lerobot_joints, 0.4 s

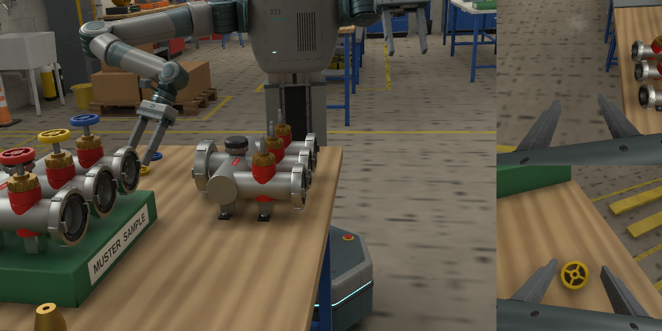R joints 82 67 -104 126 -141 87 111, 561 -460 46, 43 -42 -80, -69 -72 0, 82. L joints 122 58 -104 133 74 -79 -102, 584 277 312, 61 1 -79, 3 -100 0, 70. Torso joints 691. Base. Camera 1989 -26 513, -94 -8 -33, -6 100 -6
{"right_j1.pos": 81.8, "right_j2.pos": 66.8, "right_j3.pos": -103.8, "right_j4.pos": 126.0, "right_j5.pos": -141.2, "right_j6.pos": 86.9, "right_j7.pos": 111.3, "right_grip.pos": 64, "left_j1.pos": 121.6, "left_j2.pos": 57.9, "left_j3.pos": -103.8, "left_j4.pos": 132.6, "left_j5.pos": 74.0, "left_j6.pos": -79.2, "left_j7.pos": -102.0, "left_grip.pos": 54, "t1.pos": 690.9, "forward.pos": 0.0, "left.pos": 0.0, "turn_left.pos": 0.0}

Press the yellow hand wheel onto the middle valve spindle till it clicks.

{"right_j1.pos": 80.8, "right_j2.pos": 65.5, "right_j3.pos": -103.9, "right_j4.pos": 124.8, "right_j5.pos": -141.7, "right_j6.pos": 87.0, "right_j7.pos": 112.6, "right_grip.pos": 64, "left_j1.pos": 121.6, "left_j2.pos": 57.9, "left_j3.pos": -103.8, "left_j4.pos": 132.5, "left_j5.pos": 74.0, "left_j6.pos": -79.1, "left_j7.pos": -102.1, "left_grip.pos": 54, "t1.pos": 690.8, "forward.pos": 0.0, "left.pos": 0.1, "turn_left.pos": 0.0}
